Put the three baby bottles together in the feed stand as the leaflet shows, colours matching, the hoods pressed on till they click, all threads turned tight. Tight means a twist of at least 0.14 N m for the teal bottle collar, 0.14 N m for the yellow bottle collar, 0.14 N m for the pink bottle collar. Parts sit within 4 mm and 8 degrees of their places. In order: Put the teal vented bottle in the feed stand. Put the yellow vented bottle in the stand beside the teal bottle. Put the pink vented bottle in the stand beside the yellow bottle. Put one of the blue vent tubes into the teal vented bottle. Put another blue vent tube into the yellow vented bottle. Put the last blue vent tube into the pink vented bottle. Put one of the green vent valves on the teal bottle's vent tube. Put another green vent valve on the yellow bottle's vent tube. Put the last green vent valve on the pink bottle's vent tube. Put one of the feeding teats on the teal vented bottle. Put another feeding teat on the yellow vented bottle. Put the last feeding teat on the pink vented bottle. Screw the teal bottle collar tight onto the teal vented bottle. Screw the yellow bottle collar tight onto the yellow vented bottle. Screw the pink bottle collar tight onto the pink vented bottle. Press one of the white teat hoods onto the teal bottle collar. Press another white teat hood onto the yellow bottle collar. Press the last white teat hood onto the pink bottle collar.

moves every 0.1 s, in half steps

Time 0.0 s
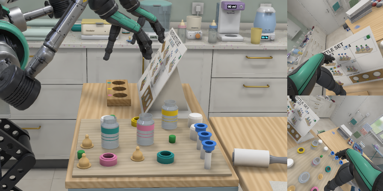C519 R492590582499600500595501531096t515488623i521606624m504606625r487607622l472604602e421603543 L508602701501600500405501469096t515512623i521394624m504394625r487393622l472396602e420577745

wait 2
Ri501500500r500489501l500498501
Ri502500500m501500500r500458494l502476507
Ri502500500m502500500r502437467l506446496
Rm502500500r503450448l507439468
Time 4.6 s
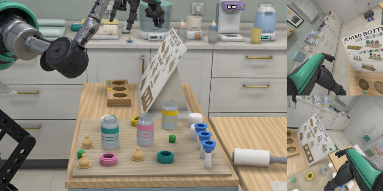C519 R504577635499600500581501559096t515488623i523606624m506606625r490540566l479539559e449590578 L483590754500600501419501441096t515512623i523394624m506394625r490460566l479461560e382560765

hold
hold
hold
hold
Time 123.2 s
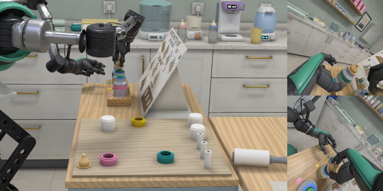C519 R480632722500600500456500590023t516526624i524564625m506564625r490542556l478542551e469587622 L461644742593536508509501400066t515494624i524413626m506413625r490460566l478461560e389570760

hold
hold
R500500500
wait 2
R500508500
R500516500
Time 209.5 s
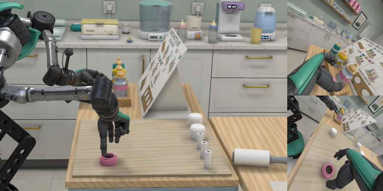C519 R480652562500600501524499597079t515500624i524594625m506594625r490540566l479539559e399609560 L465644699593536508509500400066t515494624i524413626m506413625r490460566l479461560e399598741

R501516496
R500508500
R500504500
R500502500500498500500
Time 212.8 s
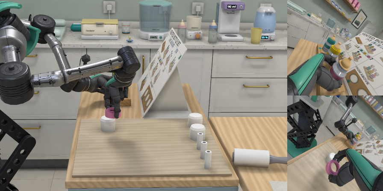C519 R481642611500600499463501593044t515518624i524577625m506576625r490542556l478542551e417604561 L481650700593536508509500400049t515485624i524421625m507421625r490460560l479461554e400601735

R502468608503462499500 Li499513498r500499498l500499498
R502468608502460501500
R502468608502460501500
R504468609503462499500 Lr499499499l500499499
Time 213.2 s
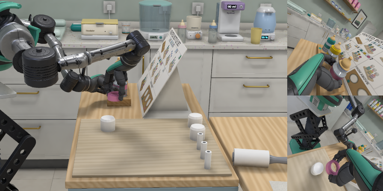C519 R481635634500600499438500578044t515518624i524577625m506576625r490542556l478542551e435593566 L481650700593536508509500400049t515485624i524421625m507421625r491459558l479460552e400601735

R503468610503462499500
R501470609500462500500
R502468608500462500500 Lr500499499l500499499
R502468608503462499500
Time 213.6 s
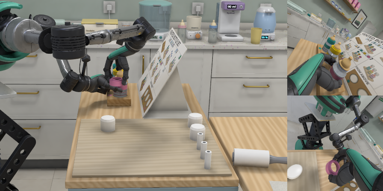C519 R481629656500600499419501558044t515518624i524577625m506576625r490542556l478542551e452577581 L481650700593536508509500400049t515485624i524421625m507421625r490459557l478459551e400601735

R503468610503462499500e563452603
R501470609503462499500
R501472609501460498500
R502476608501460498500
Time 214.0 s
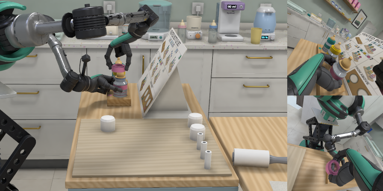C519 R482622679500600500406500533044t515518624i524577625m506576625r490542556l478542551e464568604 L481650700593536508509500400049t515485624i524421625m507421625r490458556l478458551e400601735

R502488608500462500500
R502502600500464500500e516494627
R500530575500474500500e505502595
R500550543501486498500
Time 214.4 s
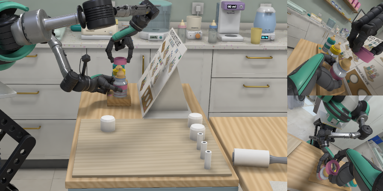C519 R482623699500600499400500509044t514518624i524577625m506576625r490542556l478542551e468567629 L481650700593536508509500400049t515485624i524421625m507421625r490458556l478458551e400600735

R500550514501494498500
R502532501
R501520498
R498512499
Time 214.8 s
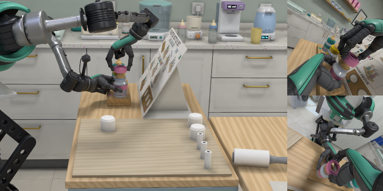C519 R483631701500600500400500506044t515518624i524577625m506576625r490542556l478542551e468570632 L481650700593536508509500400049t515485624i524421625m507421625r490458556l478458551e400601735

hold
R500502500
hold
hold
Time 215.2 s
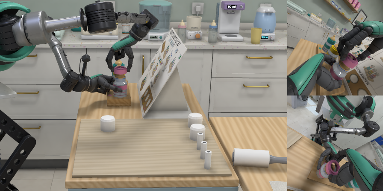C519 R482632701500600500400500506044t515518624i524577625m506576625r490542556l478542551e469571632 L481650700593536508509500400049t515485624i524421625m507421625r490458556l478458551e400601735

hold
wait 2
R498506499503500499500
R499510497504500501500
R499514497504500501500
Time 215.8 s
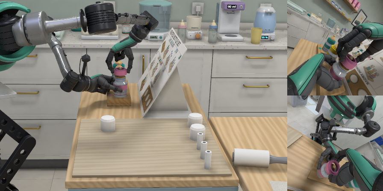C519 R482634701500600502400500506044t515518624i524577625m506576625r490542556l478542551e469571631 L481650700593536508509500400049t515485624i524421625m507421625r490458556l478458551e400601735

R498516499
R500516500
R500512500
R499510502
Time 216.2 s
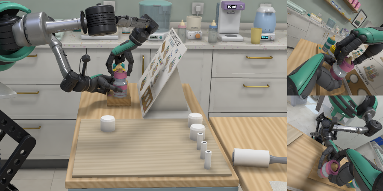C519 R482637701500600502400500506044t514518624i524577625m506576625r490542556l478542551e469573631 L481650700593536508509500400049t515485624i524421625m507421625r490458556l478458551e400601735

R499510502
R500510500
R498510499
hold
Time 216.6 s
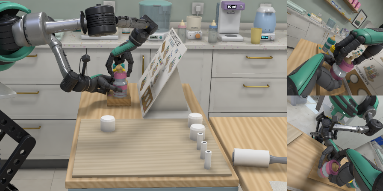C519 R482637701501600503400501506044t514518624i524577625m506576625r490542556l478542551e469573631 L481650700593536508509500400049t515485624i524421625m507421625r490458556l478458551e400601735

Lt503473494m499513497r500499500
R501510498
hold
R501506498
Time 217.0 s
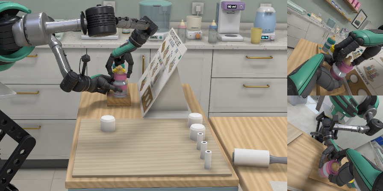C519 R482638701501600502400500506044t514518624i524577625m506576625r490542556l478542551e469574631 L481650700593536508509500400049t515485624i524420625m506421625r490457556l478458551e400601735

R500488500499500502500
R499476502497500501500e497482505
R499468502e497480505
R497468501498500499500
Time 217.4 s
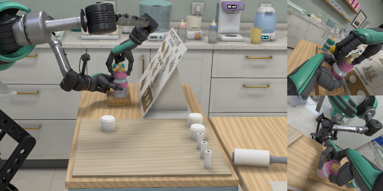C519 R482635701500600501400500506044t514517624i524577625m506576626r490542556l478542551e469572632 L481649700593535508509501400049t518485624i525420625m506421625r490457556l478458551e400600735

R498472499 Lt498473494
R501486498t504526494r499501499
R500496500499500502500 L500500500
R500498500
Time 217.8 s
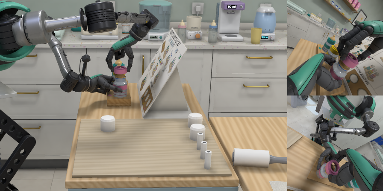C519 R482632701500600500400500506044t515517624i524577625m506576625r490543556l478542551e469570632 L481650700593536508509500400049t515485624i524420625m506420625r490457556l478458551e400600735

hold
hold
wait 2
L501498498t501480497i499510499m500511498
L501498496t500493500i500503500m500504500
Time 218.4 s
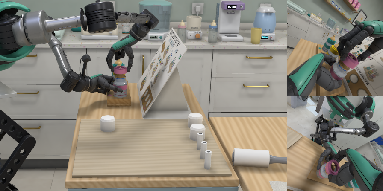C519 R482632701500600500400500506044t516517624i524577625m506576625r489543556l478542551e469570632 L481650700593536508509500400050t515485624i524420625m506420625r490457556l478458551e400600735

L501498496t500501500i500499500m500499500
Lt500501500i500498500
Lt500501500i500498500m500498500
Rt501526494i499487498 Lt500501500i500498500m500498500
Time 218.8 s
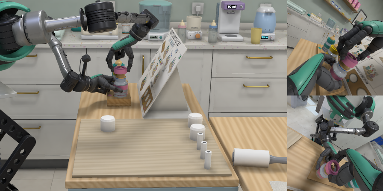C519 R482632701500600500400500506044t516517624i524577625m506576625r489543556l478542551e469570632 L481650700593536508509500400055t514488625i525418625m506418626r490457556l478458551e400600734

Lt501506500i500495500m500494500r500501501l500501501
Lt501505500m500495500r500502504l501503503
Li499497500m500498500r500501504l500501504
Lt500501500i499500500r500501507l500501503
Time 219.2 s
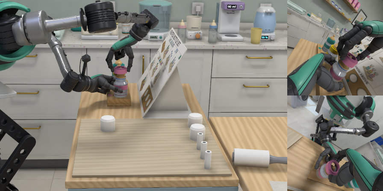C519 R482632701500600500400500506044t515517624i525577625m506576625r489543556l478542551e469570632 L481650700593536508509500400064t515492625i524414625m506413626r490459560l478460554e400600734

L500500500t500497500i499503500m500503500r500501507l501500506
Lt500491500i500509500m500508500l501501505
L502502501t500499500i500501500m500501500
Lt500493499i500503500m500503499r500500499
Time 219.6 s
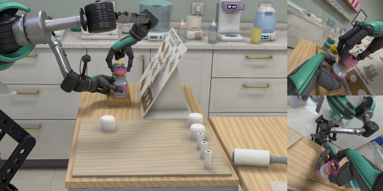C519 R482632701500600500400500506044t515517624i525577625m506576625r489543556l478542551e469570632 L481650700593536508509500400055t515488625i524418625m506418626r490460566l479461559e400601734

Lt501487499i499505500m500505499r500500497l500499498
Lt501478497i499511499m500511498l501500497
Lt501480497i499511499r500500497l501500497
Lt501479496i499513498m500512497r500500497l501500498
Lm500512498r500500497l500500498
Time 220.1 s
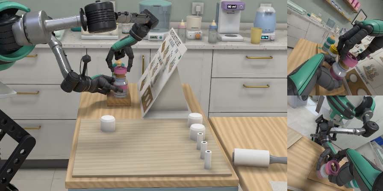C519 R482632701500600500400500506044t515517624i525577625m506576625r489543556l478542551e469570632 L481650700593536508509500400050t515484624i523420625m506420625r490460562l479461556e400601734

Lr500500497l500500498
Lr500500497l500500498
hold
R500506500502500501500 Lr500499498l500499498
R502512501504500501500
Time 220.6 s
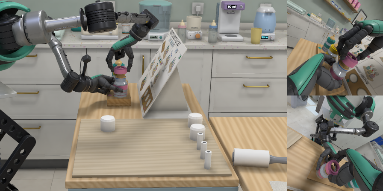C519 R482632701500600501400500506044t515517624i525577625m506576625r489543556l478542551e469571632 L481650700593536508509500400050t515485624i523420625m506420625r491460558l479460553e400601734

R502516501504500501500
R500516500 Lr499499499l500499499
R498514499
R499512497
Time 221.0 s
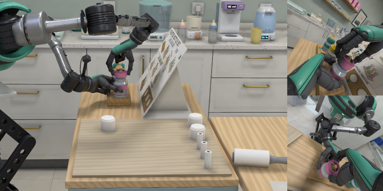C519 R483636701499600503400499506044t515517624i525577625m506576625r489543556l478542551e469573631 L481650700593536508509500400050t515485624i523420625m506420625r490459557l478459551e400601734

R501510498 Lt501478496i500511499r500499499l500499499
R500510500
R499508502
R499506502
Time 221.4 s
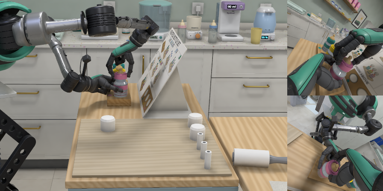C519 R483638701499600503400499506044t515517624i525577625m506576625r489543556l478542551e469573632 L481650700593536508509500400050t515485625i524420625m506420625r490458556l478458551e400601734

R500504500
hold
hold
R500502500500530500500t503525494m500488497
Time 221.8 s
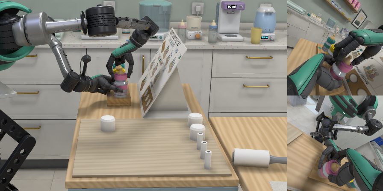C519 R483638701500600503400499508044t515517624i525577625m506576625r489543556l478542551e469574632 L481650700593536508509500400050t515485624i524420625m506420625r490458556l478458551e400601734

R500502500499562502500e500492447
R498502499497586501500t503523495i498488498m500489497
R498502499497600501500e490500404
R500500500498608499500
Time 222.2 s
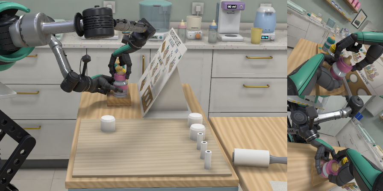C519 R483638701501600500424500565044t515517624i525577625m506576625r489543556l478542551e468573617 L481650700593536508509500400050t515484624i524420625m506420625r490458556l478458551e400601734

R500500500500608500500
R498500499502604501500e473484422
R498502499502598501500
R497500501502588501500t502522495i498489498m500491497
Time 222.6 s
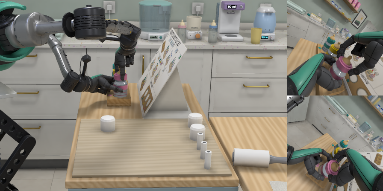C519 R483638701500600500487500599044t515517624i525577625m506575625r489543556l478542551e463570601 L481650700593536508509500400050t515484624i524420625m506420625r490458556l478458551e400601734

R497500501502580501500
R497502501500574500500e490486486
R497502501498574499500e497504491
R497502501498576499500e504520498
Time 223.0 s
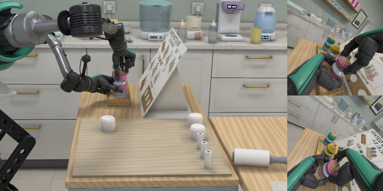C519 R482639700499600500540501592044t514517624i524576625m506576625r489543556l478542551e461568597 L481650700593536508509500400050t515484624i524420625m506420625r490458556l478458551e400601734

R500502500501580498500e510532507
R500500500501590498500
R500500500500600500500
R499500502498606499500 Lt503479496r500499499
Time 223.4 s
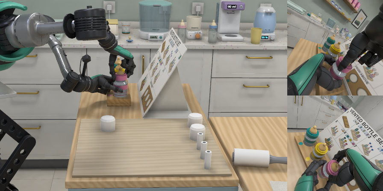C519 R482639700499600501588500548044t514517624i524576625m506576624r489543556l478542551e464571602 L481650700593536508509500400050t515484624i524420625m506420625r490458556l478458551e400601734

R498500503498610499500
R498500503498610499500
R499502502497610501500e512482610
R499502502497610501500
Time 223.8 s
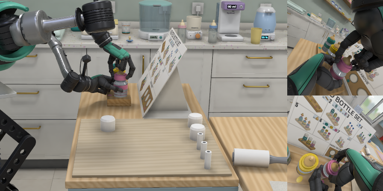C519 R483639700500600501596500472044t514517624i524577625m506576624r489543556l478542551e468568622 L481650700593536508509500400050t516484624i524420625m506420625r490457555l478458550e400601734

R499500502497608501500e500498597
R499500502499594502500t505522495m500490498
R497502501499576502500e493498560
R497502501497546501500
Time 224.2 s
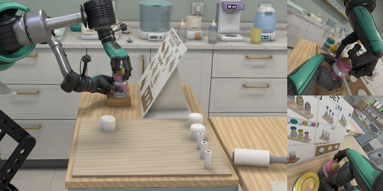C519 R482639700501600501562500422044t516517624i524577625m506576625r489543556l478542551e468568638 L481650700593536508509500400050t516484624i524420626m506420625r490457555l478458550e400601734

hold
R499500502499504502500
hold
Rt502517497i499491499m500492499
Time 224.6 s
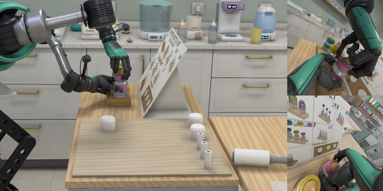C519 R482639701500600500559500419044t516518624i524577625m506576625r489543556l478542551e467568640 L481650700593536508509500400050t516484624i524420626m506420625r490457555l478458550e400601734

Rt500507500i499496500m500497500e499496502
Rt500499500i500501500m500500499
R500498500t500499500m500501500
R500500500t500498500i500502500m500502500 Lt501479496i499512498
Rt500498500i500502500m500502500
